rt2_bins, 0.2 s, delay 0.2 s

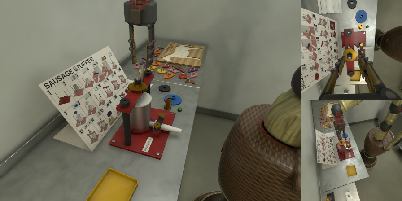R 543 140 315, -1 -1 -100, -96 -28 1, 44. Camera 185 618 560, 45 -68 -58, -83 -56 2

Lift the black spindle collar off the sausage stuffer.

0 129 128 111 128 128 128 170
